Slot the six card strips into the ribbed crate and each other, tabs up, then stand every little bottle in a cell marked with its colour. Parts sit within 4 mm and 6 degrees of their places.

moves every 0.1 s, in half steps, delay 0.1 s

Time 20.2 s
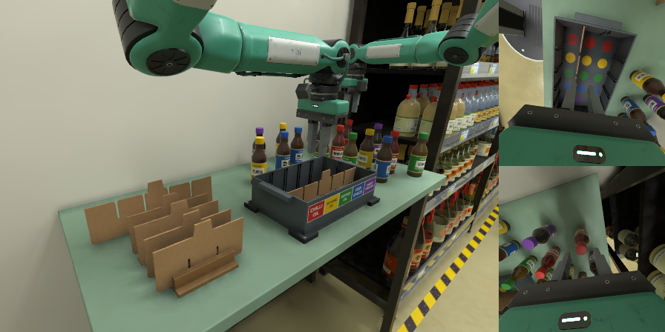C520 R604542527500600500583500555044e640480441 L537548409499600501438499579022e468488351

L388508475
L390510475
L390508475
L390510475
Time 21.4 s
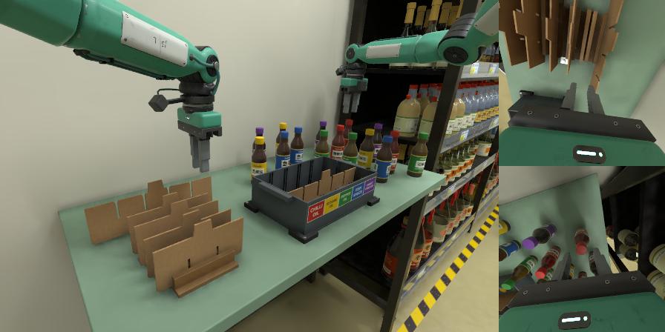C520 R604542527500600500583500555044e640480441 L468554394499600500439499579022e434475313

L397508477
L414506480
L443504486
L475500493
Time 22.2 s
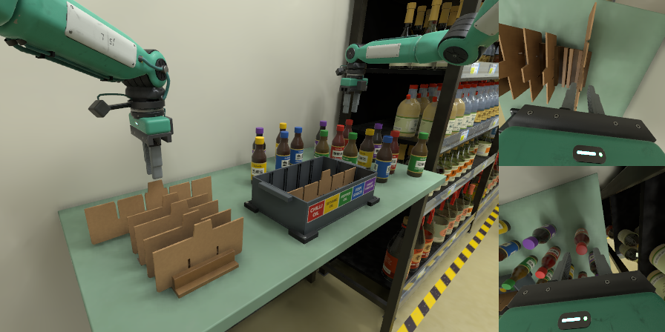C520 R604542527500600500583500555044e640480441 L447556390499600500439499579022e430471303

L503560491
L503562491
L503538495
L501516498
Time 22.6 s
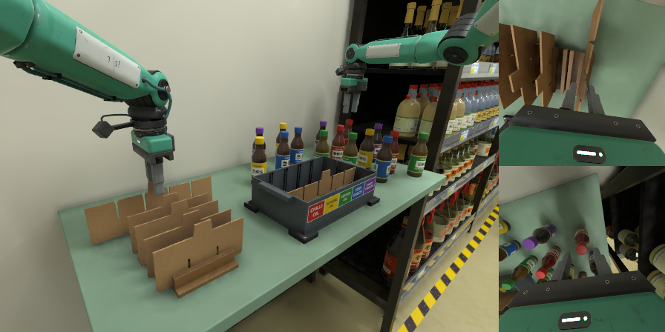C520 R604542527500600500583500555044e640480441 L447566389499600500438500579022e432475304

hold
hold
L501498498502500499478
hold
L499500498
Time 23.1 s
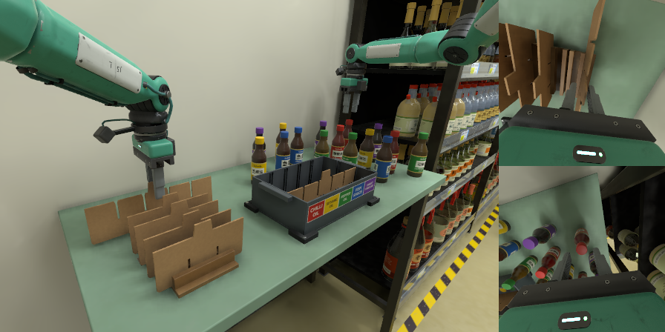C520 R604542527500600500583500555044e640480441 L448567389500600500438499579016e433476304

hold
hold
hold
L500472500
L502442499
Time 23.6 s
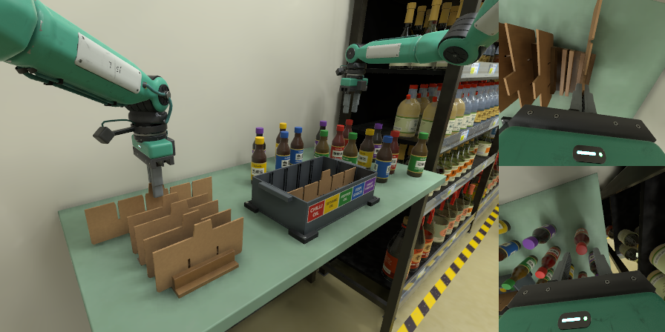C520 R604542527500600500583500555044e640480441 L447567389500600501438499579002e433476304

L504412499
L515404502
L541414513
L572438524
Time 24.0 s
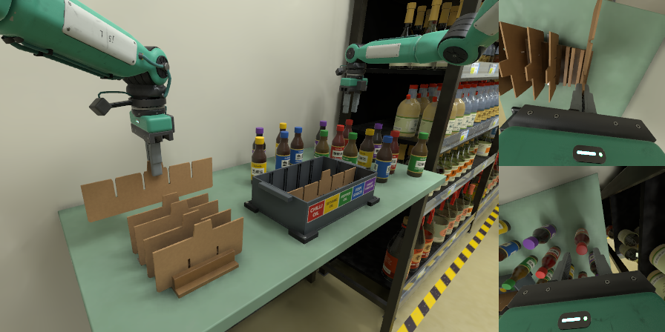C520 R604542527500600500583500555044e640480441 L449552389499600501438499579002e429470302

L593468530498500501500
L600486534
L604498533
L604498533
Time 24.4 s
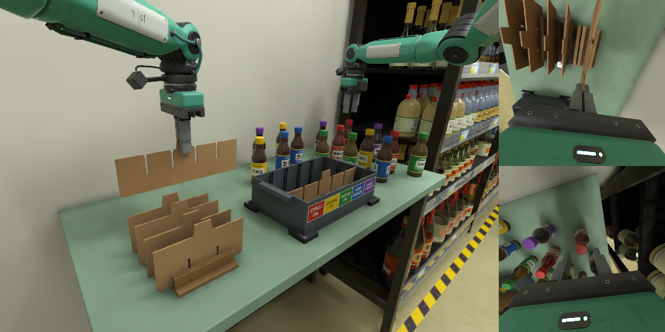C520 R604542527500600500583500555044e640480441 L466544396499600500438499578002e432470311

L604498533
L604496533
L604498533
L604498533
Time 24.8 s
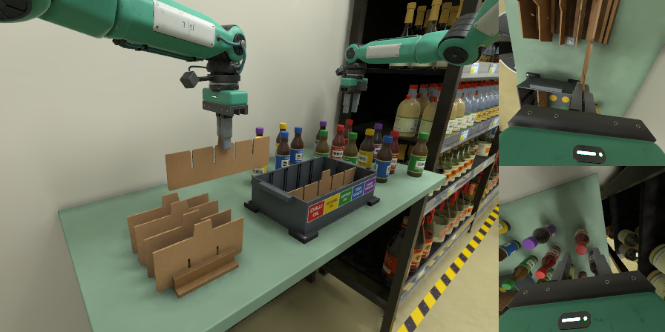C520 R604542527500600500583500555044e640480441 L487544403499600500438499578002e439475325

L602498534
L602498532
L602498532
L604498533
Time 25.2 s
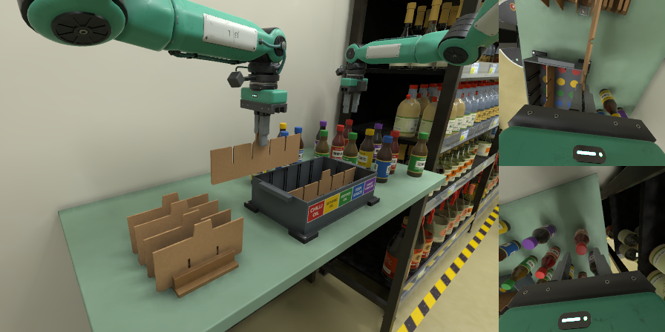C520 R604542527500600500583500555044e640480441 L509544411499600500438499578002e451479339

L602498534
L600498532
L585496526
L568496519
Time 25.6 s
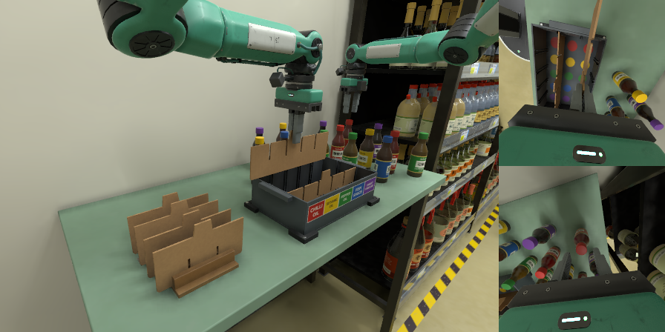C520 R604542527500600500583500555044e640480441 L530544419499600500438499578002e465482353

L538498509
hold
hold
hold
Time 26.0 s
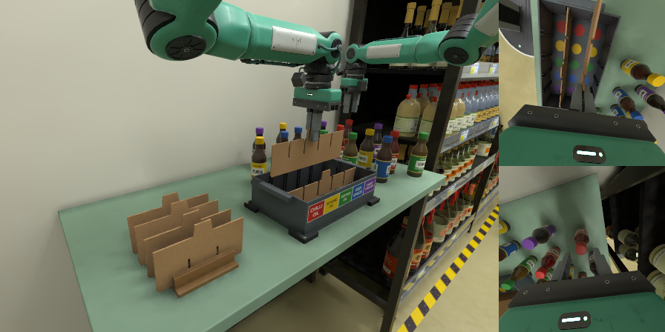C520 R604542527500600500583500555044e640480441 L539544422499600500438499578002e473482358

hold
hold
L504504499
L504512499
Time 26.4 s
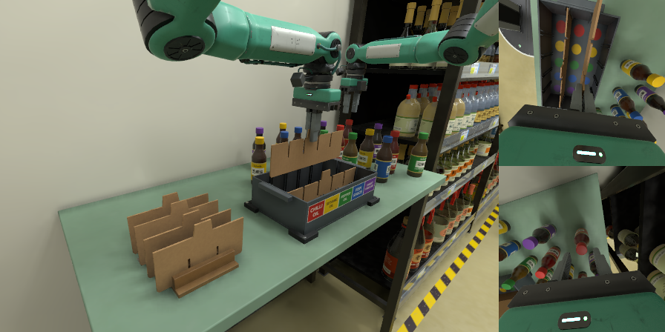C520 R604542527500600500583500555044e640480441 L539544422499600500438499578002e473482358

L502524499
L499534498
L499550498
L499568496
